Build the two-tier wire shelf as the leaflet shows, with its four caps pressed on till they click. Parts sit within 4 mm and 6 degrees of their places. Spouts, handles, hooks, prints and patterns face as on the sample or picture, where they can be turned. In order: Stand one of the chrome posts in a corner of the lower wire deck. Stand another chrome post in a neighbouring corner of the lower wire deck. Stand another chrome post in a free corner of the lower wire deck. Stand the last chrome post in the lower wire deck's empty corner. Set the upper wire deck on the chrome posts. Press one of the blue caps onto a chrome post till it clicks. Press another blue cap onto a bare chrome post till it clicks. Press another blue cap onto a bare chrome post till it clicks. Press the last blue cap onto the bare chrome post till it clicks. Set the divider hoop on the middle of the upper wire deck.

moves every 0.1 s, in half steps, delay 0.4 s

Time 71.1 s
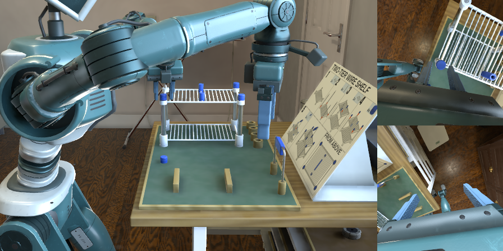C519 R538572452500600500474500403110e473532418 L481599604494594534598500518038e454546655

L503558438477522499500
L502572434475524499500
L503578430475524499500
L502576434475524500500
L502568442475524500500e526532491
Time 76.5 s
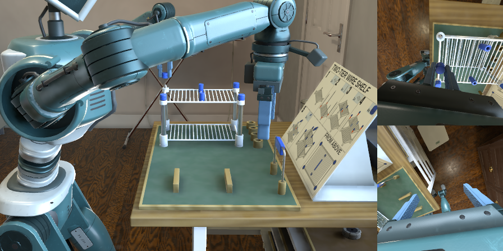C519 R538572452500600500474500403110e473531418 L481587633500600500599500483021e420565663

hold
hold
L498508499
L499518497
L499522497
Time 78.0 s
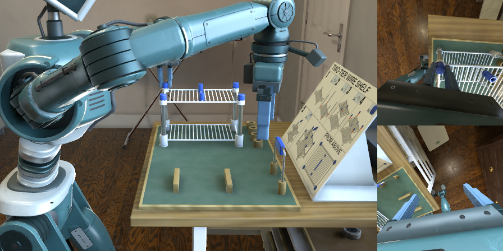C519 R538572451500600501474501403110e473532418 L481600647501600501599499483021e410568661

L499500504
L501498503
hold
hold
hold
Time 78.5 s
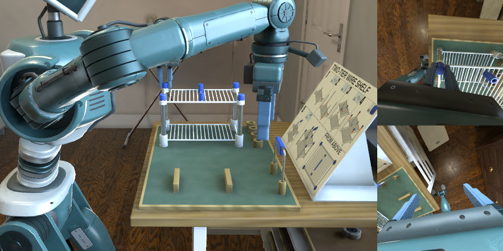C519 R538572452500600500474500403110e473532418 L480601647501600501599500483021e410568661

hold
L500500500500500500517
hold
hold
hold
L500496500
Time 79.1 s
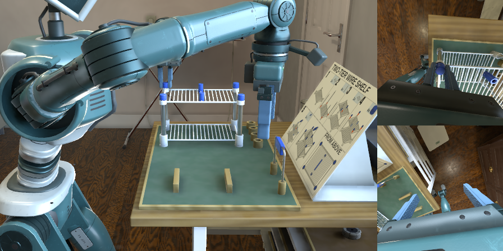C519 R538572452500600500474500403110e473532419 L481601648500600500599500483021e410568661

L501478498
L506458489
L518458457
L534470425500498500494
L543488404500496500500
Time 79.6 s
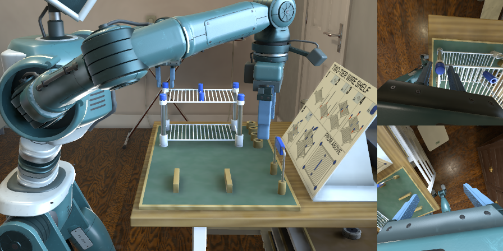C519 R538572452500600500474500403110e473532418 L481600647500600500599500483038e410568661

L545500399500496500500
L545506399500496500500
L545508397500496500500
L547508397500496500500e596466482
L546508399498496499500
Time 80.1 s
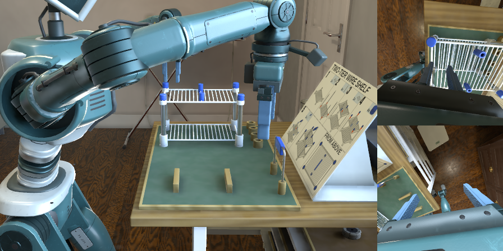C519 R538572452500600500474500403110e473532418 L488593631500600501599500485032e422564663

L548506402498496499500
L548508402498496499500
L554508402
L559506405500496500500
L564506409500496500500e588476433
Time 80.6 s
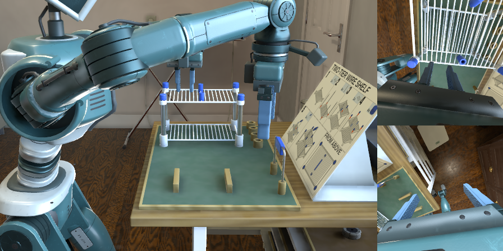C519 R538572452500600500474500403110e473532418 L500594605500600501599500488032e447556659

L568508412498496499500
L573508416
L576508419499496497500
L580508425501496498500
L582506427
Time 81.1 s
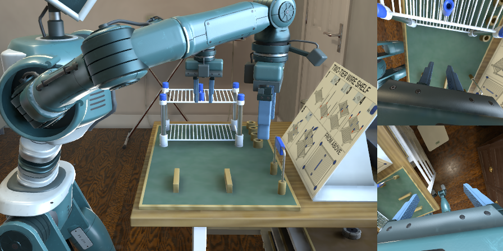C519 R538572452500600500474500403110e473532418 L515597580500600501600501492032e473550644

L584506428500498500500
L584508428498496499500
L585508428499496497500
L585508430499496497500
L580512433501496498500
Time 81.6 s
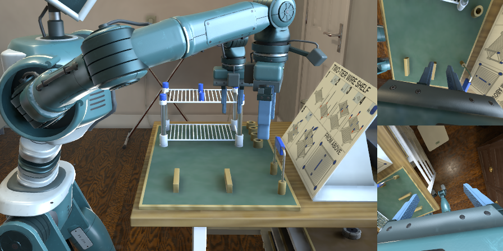C519 R538572452500600500474500403110e473532418 L535599559500600501600500495032e491549623

L574516437501496498500
L559524452
L541534469
L523528486
hold
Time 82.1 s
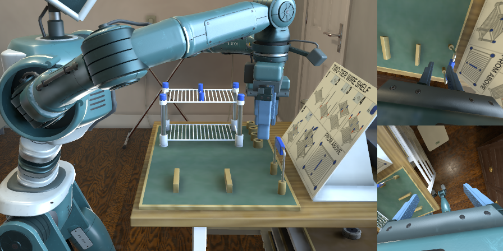C519 R538572452500600500474500403110e473532418 L556601540500600501600500499032e501551594

L504500501
hold
hold
L504518501
L506536500
